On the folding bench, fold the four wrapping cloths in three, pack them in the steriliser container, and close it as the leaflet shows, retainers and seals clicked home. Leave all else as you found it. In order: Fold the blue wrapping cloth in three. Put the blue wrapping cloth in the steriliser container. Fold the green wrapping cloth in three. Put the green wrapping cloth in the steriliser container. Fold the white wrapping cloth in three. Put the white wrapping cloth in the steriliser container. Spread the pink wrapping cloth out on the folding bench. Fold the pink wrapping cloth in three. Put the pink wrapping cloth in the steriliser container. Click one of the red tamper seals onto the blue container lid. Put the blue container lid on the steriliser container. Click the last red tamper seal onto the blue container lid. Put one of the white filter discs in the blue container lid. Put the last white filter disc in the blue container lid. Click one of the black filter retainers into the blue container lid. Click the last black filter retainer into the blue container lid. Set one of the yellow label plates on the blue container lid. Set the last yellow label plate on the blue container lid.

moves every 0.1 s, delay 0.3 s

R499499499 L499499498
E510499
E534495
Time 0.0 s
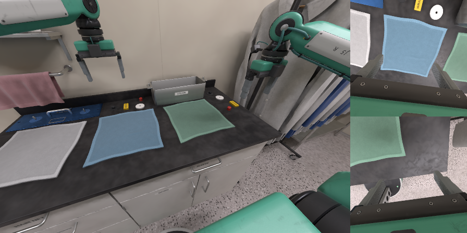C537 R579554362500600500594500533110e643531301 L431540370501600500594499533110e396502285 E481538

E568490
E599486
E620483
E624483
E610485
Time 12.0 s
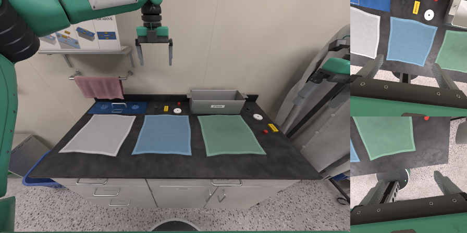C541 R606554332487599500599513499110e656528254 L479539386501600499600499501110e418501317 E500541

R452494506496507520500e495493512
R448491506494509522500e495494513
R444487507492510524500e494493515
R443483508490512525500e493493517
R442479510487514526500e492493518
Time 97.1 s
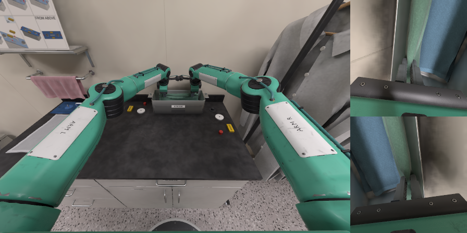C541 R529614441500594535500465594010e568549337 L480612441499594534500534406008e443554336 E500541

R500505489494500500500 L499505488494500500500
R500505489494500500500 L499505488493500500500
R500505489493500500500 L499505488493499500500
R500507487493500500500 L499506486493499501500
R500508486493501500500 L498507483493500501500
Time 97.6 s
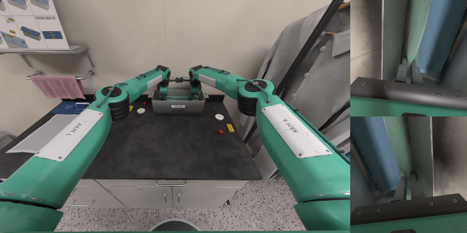C541 R529617437500597525500475597010e566551337 L480616437500597524500524403008e448557336 E500541

R501508485492500499500 L499508482493500500500
R500507485493500499500 L498507482493500500500
R500505486494500500500 L499505483494500500500
R501502488495500500500 L498502484495500500500
R499501488496500500500 L498501485496500500500
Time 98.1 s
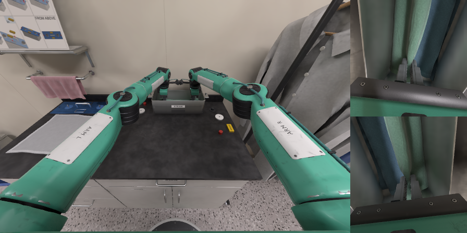C541 R529622431501599512500488599009e563555337 L480620432500599511501511401008e456561334 E500541

R499501489497500500500 L497501486497500500500
R500500492498500500500 L498500490498500500500
hold
hold
hold
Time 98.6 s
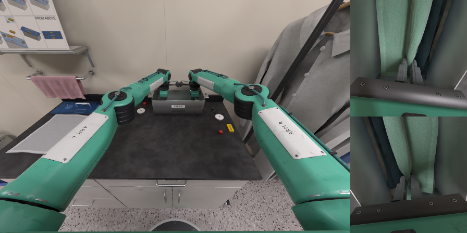C541 R529623427500600506500494600009e565555337 L480622427499600505500505400008e450560335 E500541

hold
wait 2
R501498496
R501498495
hold
hold
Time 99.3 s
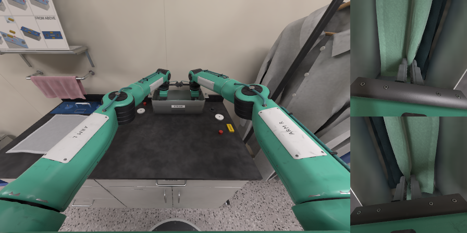C541 R529623426500600506500494600009e565555337 L480622427499600505501505400008e451561335 E500541

hold
hold
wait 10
R499499495498500500500 L498499491499500499500
R499500493498500500510 L498500486499500499510
R499500493498500500504 L497499487499500499506
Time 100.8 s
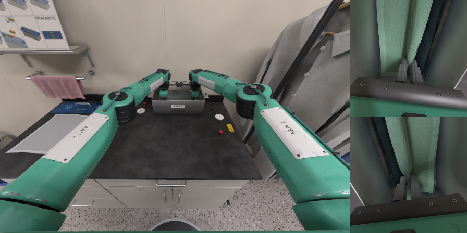C541 R529623426500600506500494600009e566555337 L480622427499600505501505400008e451561335 E500541

R500499493499500500497 L499499491e496497500
R500499493500500500504 L500498493499500500500
R501498494500500500506 L500498493499500500509
R501499495 L499499494499500500500
R500499495499500500505 L499499495499500500505
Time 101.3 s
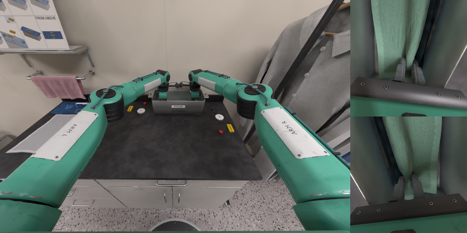C541 R529624424500600503500497600018e568554337 L480622423500600504501504400014e441558336 E500541

R500499494 L499499494
R500498494499500500500 L499499494
L499499495
R499499497
L500499497
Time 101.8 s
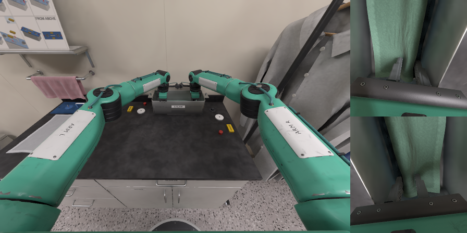C541 R529624422500600502500498600028e570554337 L479622421500600502501502400028e438558336 E500541

R500498497 L500497497
R500490497501500500500e498494499 L499490497
R500482497 L499483497501500500500
R500478497502500500500 L499479498502500500500
R500479498 L500479498
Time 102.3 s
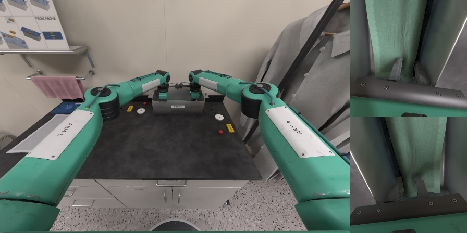C541 R529623421500600502500498600028e571552336 L480621420500600502501502400028e437557336 E500541

R500479499501500500500 L500479498501500500500
R500479498502500500504 L500478498502500500504
R500478497 L500478497
R500476495502500500508 L500476496502500500504
R500475495e500487498 L499475495e500487498
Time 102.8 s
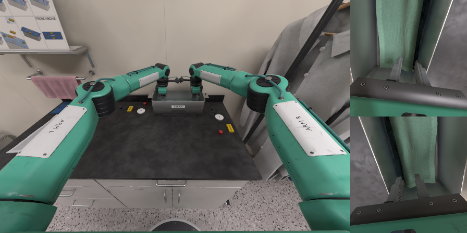C541 R529612421500600505500495600028e573545336 L480610420500600505501505400032e433551336 E500541

R500476495501500500504 L499476495501500500504
R499476495501500500500 L500476495502500500500
R500477496502500500500 L500478496
R500486497 L499486497
hold
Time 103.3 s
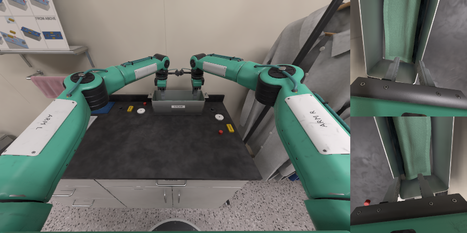C541 R529599420500600507500493600040e577537334 L480598419500600508501508400040e430543335 E500541

L500499499
hold
hold
hold
R500498498 L499498497
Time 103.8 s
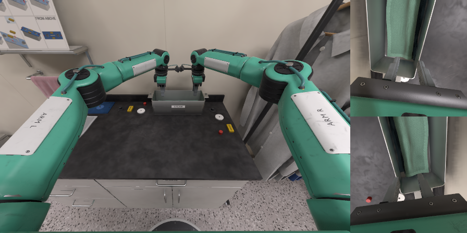C541 R529596419500600509500491600040e577536334 L480594418500600508501508400040e430541334 E500541

R500498499
hold
hold
hold
R493500484499500501505 L496500484499500500505
R486500469497500501510e510493497 L491500471498500500510e471495496
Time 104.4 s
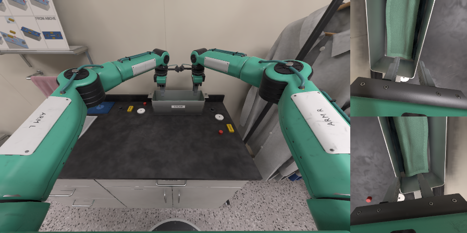C541 R529595419500600509500491600040e577536334 L480594418500600508501508400040e429541334 E500541

R482498463497500500500e510491496 L488498466497500499500e468494494
R483499464497500500500e508494497 L489499466496500499500e473497494
R490505468497500501500e510498497 L494505468e478500496
R497510471497500501500 L498509471498500500500
R500511473 L501511472498500500500
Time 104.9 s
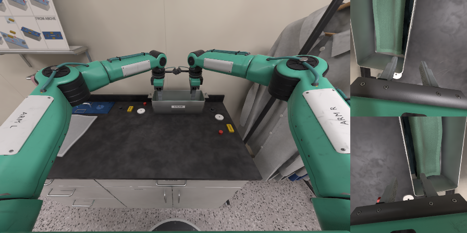C541 R523596406500600505500495600050e584531332 L476594406500600505501505400050e415538332 E500541

R500510472498500500500 L501511472498500500500
R500510471498499500500 L500510471498500500500
R500510474e510500497 L499509473498500500500
R500506484499500500500 L499506483
R500501494
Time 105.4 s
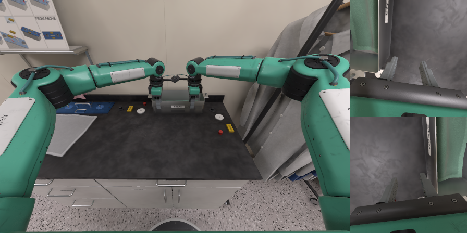C541 R522601391500600501499499600050e592531329 L475600390500600502501502400050e405539329 E500541

hold
hold
hold
hold
L501498499
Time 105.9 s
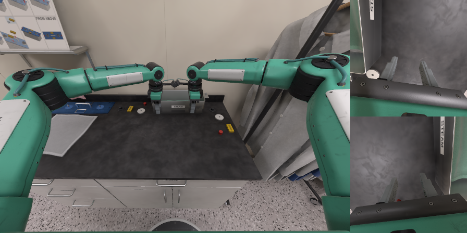C541 R522603387500600500499500600050e594530328 L475602386500600500501500400050e403540328 E500541

L501499500
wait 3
B500501500
B500506500
B500513500
B500520499
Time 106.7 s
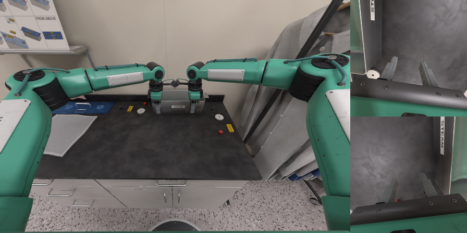C541 R522603387500600500499500600050e594530328 L475602387500600500501500400050e403540329 E500541

B500526499
B500532500
B500539500
B501544500
B501549499
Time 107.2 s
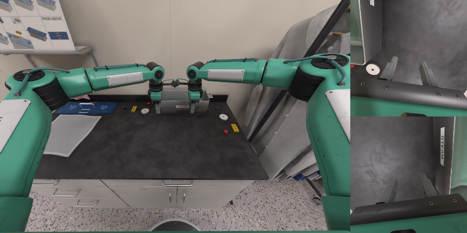C541 R522603387499600500499500600050e593530328 L475602387500600500501500400050e402540329 E500541

B500554499
B500559500
B500563500
B500566499
L499499499 B500569499
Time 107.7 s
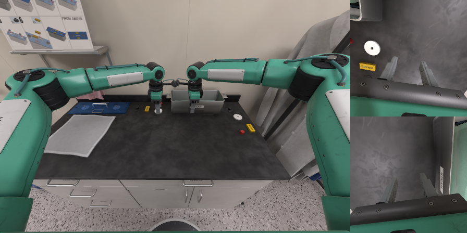C541 R522603387499600500499500600050e593530328 L475602387500600500501500400050e402540329 E500541

B501571500
B501572500
B501573499
B500574499
B500573499
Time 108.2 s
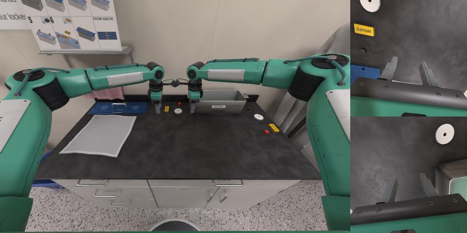C541 R522603387500600500499500600050e594530328 L475602387500600500501500400050e403540329 E500541

B500572500
B501570500
B501568500
B500566499
B500562499
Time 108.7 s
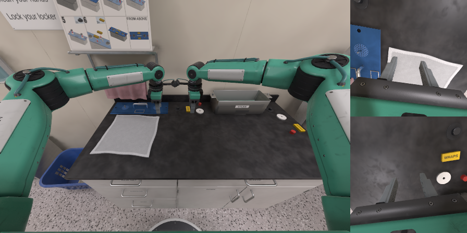C541 R523603387500600500499500600050e595530328 L476602387500600500501500400050e403540329 E500541

B500557500
B500553500
B500547499
B501543499
B501538500
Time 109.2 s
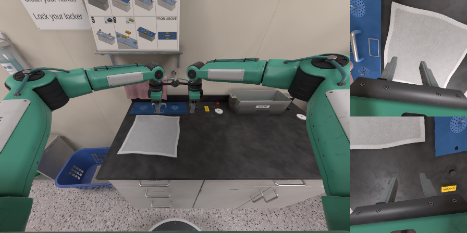C541 R523603387500600500499500600050e595530328 L476602387500600500501500400050e404540329 E500541

B500531500
B500525500
B500518500
B500512500
hold
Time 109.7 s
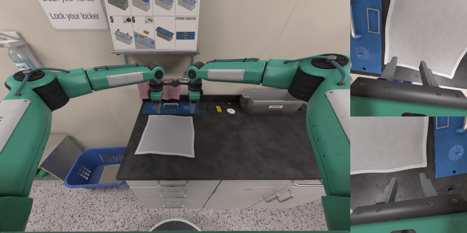C541 R523603387500600500499500600050e595530328 L476602387500600500501500400050e404540329 E500541

hold
hold
hold
hold
hold
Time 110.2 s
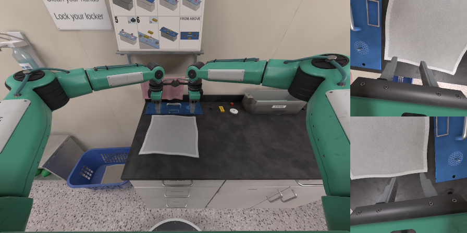C541 R522603387500600500499500600050e594530328 L475602387500600500501500400050e403540329 E500541

E506499
E526496
E556490
E589483
E617477
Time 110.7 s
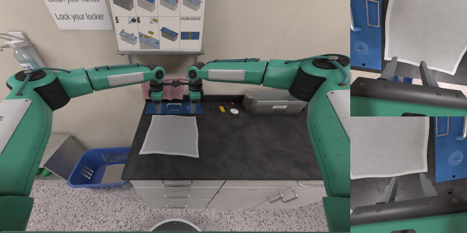C541 R527603386500600500502500600050e597530325 L480602387500600500498500400050e406540331 E502541

E637473
E646472
E643473
E626476
E599481
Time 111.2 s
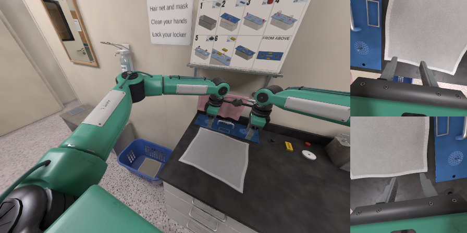C534 R609605343500600500559500581050e632532253 L571604370500600500441500419050e478542366 E536534

E564488
hold
hold
hold
hold
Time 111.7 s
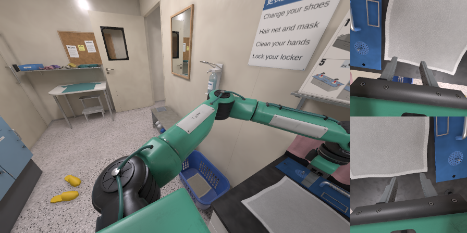C528 R649607275500600500591500542050e625534186 L629606318500600500409500458050e546544359 E565529

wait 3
E490502
E467506
E434512
E402519
E376524
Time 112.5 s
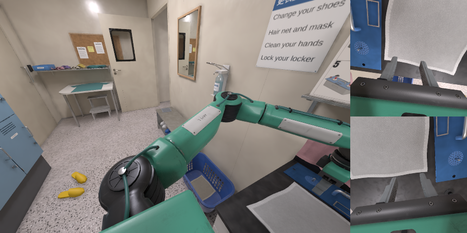C529 R649607276500600500590500543050e626534186 L628606319500600500410500457050e545544360 E565529

E359527
E353528
E361527
E381523
E411517
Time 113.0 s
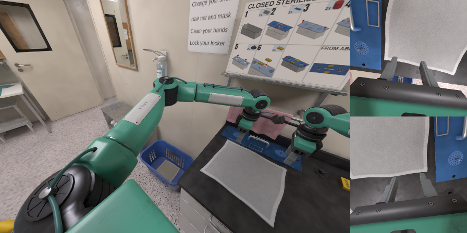C535 R600605351500600500552500585050e630532263 L560604376500600500448500415050e468542364 E532535

E447510
hold
hold
hold
hold
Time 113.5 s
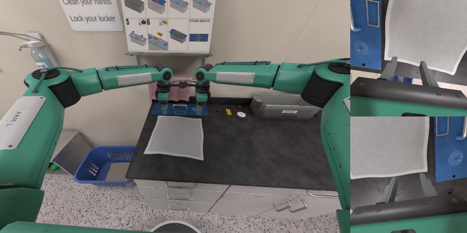C541 R526603386500600500502500600050e596530326 L479602387500600500498500400050e405540331 E501541

hold
hold
R498512494500501500500 L498512497500501500500
R496525490500503500500 L496525494500503500500
R494531489500503500500 L494531494500504500500
R494529489500503500500e495512505 L494529494500503500500
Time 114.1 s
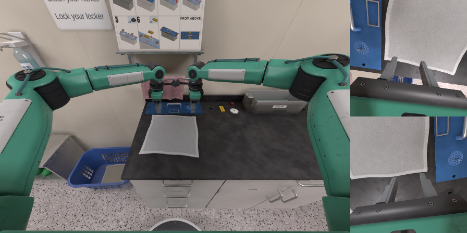C541 R523605386500600500500500600050e595531328 L476604387500600501500501400050e403541329 E500541

R494529488500503500500e494511505 L494530493500503500500
R495528489500503500500 L494528494500503500500
R497522493500502500500 L497523496
R499515497 L500515498e502507501
R500512499 L501511499e504505502
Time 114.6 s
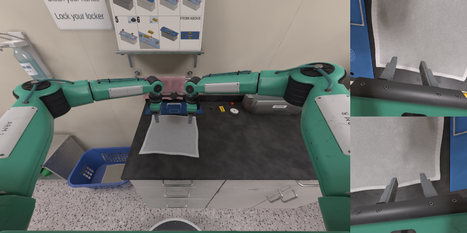C541 R520622381500600500506500600050e594537330 L473621384500600500493500400050e399549329 E500541

R501511499 L500510499e504505502
R501510499 L500511499
R500511499 L500511499
R500506499 L500506499
hold
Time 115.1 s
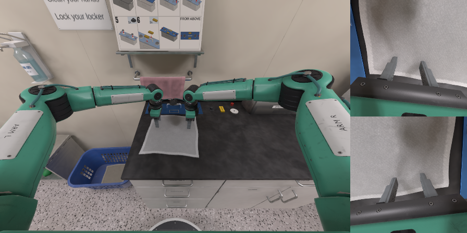C541 R520629380500600500507500600050e593541331 L473628384500600500493500400050e400552329 E500541

hold
hold
R500499499
R500500500
hold
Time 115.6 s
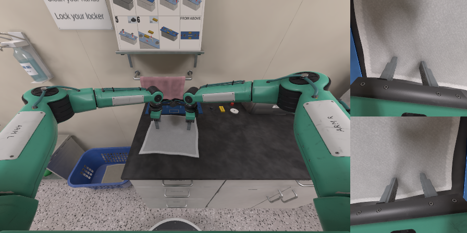C541 R520631380500600500507500600050e593542331 L473630384500600500493500400050e400553329 E500541

R499499500
hold
R500499499
hold
L500500499
R500501499 L500501499
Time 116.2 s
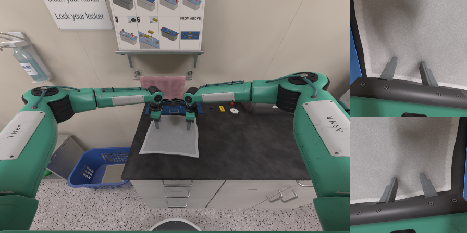C541 R519631380500600500507500600050e593543331 L473630384500600500493500400050e400553329 E500541

R500502499 L500502499
R500503499 L500503499
R500502499 L500503499
R500502499 L500502499
R500503499 L500502499
hold
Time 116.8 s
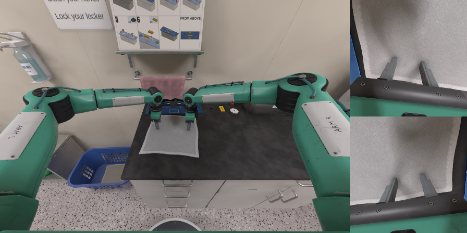C541 R519633380500600500507500600050e592544332 L473631384500600500493500400050e400554330 E500541

L500502499
L500503499
R500502499500500500492 L500503499500500500492
L500502499
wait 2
R501502499500500500494 L500502499500500500493
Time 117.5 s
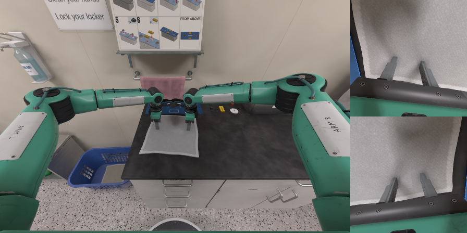C541 R519633381500600500507500600042e592544332 L473631384500600500493500400042e400554330 E500541

hold
hold
hold
R501503499501500500493 L500502499500500500494
hold
hold
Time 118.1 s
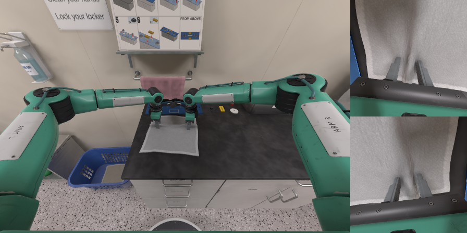C541 R519633381500600500507500600036e592544332 L473631384500600500493500400036e400554330 E500541

R501502499
R501502499500500499493 L500503499500500500493
hold
L500502499
hold
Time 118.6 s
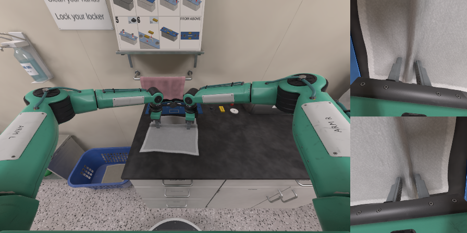C541 R519633381500600500507500600023e592544332 L473631384500600500493500400023e400554330 E500541

R500503499500500500493 L500502499500500500493
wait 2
R501502500
R501502500500500500494 L500502499499500500493
hold
R500502499
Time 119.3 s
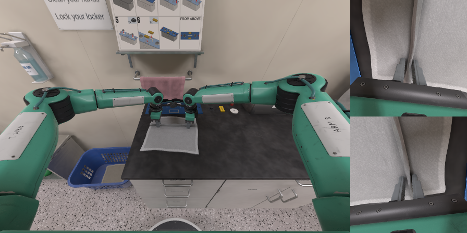C541 R519633381500600500507500600016e592544332 L473631384500600501493501400016e400554330 E500541

hold
R500503499500500500495 L500503499500500500495
R500503499500500500495 L500503499500500500495
L499502499
R500502499
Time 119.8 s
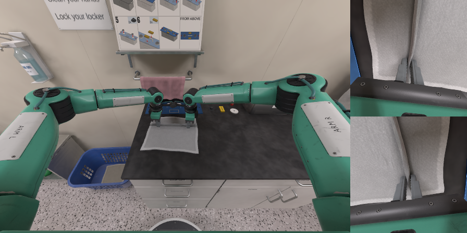C541 R519633381500600500507500600005e592544332 L473631384500600500493500400004e400555330 E500541

hold
R500503499500500500490 L500503499500500500490
hold
L500502499
R501502499
hold
R500503499
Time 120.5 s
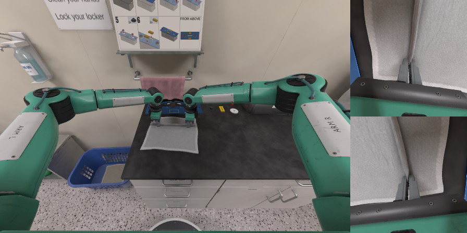C541 R519633381500600500507500600004e592544332 L473631384501600500493500400004e400555330 E500541

L499503499
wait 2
R501498497 L499498497
R501493494 L499493495500501501500
R500489493 L499489494
R500486492500500499500 L499486494
R500485490501500499500 L499485491501500500500
R499485488503500500500 L499485488502500500500
R499484487503500500500 L499484486503500500500
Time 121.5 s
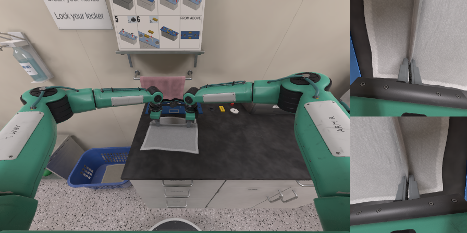C541 R519630378500600500507500600004e594541331 L472628382500600500492500400004e399552329 E500541

R499485486503500500500e504488496 L499484486504500500500
R499486485505500500500e504486495 L498486486504500500500
R499488485506500500500e505488495 L498488485505500500500e492489495
R499489485505500500500e506490495 L499489484506500500500
R499490485506500500500e505489495 L499489485506500501500
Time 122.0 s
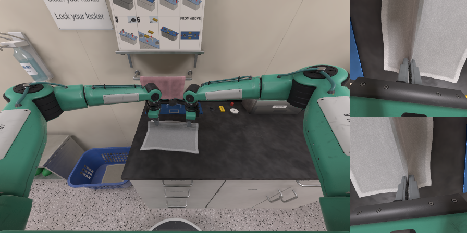C541 R519622372500600505507495600004e598534328 L472621376500600506492506400004e393547326 E500541

R498492484506500500500 L499492485506500500500
R498494483507500500500 L499494484507500500500
R498495483507500500500 L498496483507500500500
R498497483507500500500 L498497483507500500500
R498500484507500500500 L499500484507500500500
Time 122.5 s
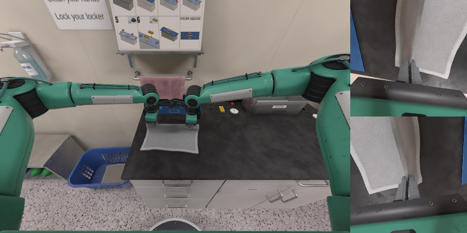C541 R518617365500599516508484598004e600528325 L471616368500599517493517402004e388543322 E500541

R499503485507500500500 L499503485507500500500
R499505484507500500500 L499505484507501500500
R499506484507499500500 L499505484507501500500
R498508484508499500500e494499502 L499507485508500500500
R498510484509500500500 L499510485509500500500
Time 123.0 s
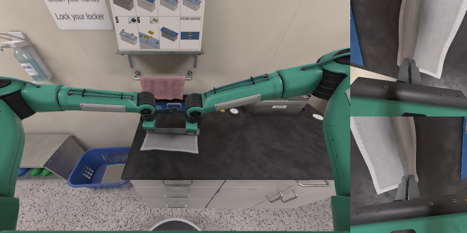C541 R518617356500596529508471595004e601526324 L470616360499596529493529405004e384542320 E500541

R499511485510500499500 L498511484510500500500e499505500
R500512485510500499500 L499511484510500500500
R499512485509500500500 L500511485509500500500
R499512486509500500500 L499512486508500500500
R499512486509500500500 L499512486509500500500
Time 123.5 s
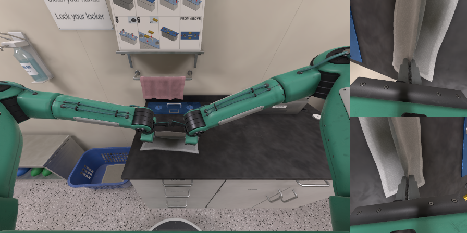C541 R517622349500590544507456590004e597527326 L470621352499590544492544410004e382545319 E500541

R499511487508500500500 L499511487508500500500
R499507492 L500506492505500500500
R500502497502500500500
hold
hold
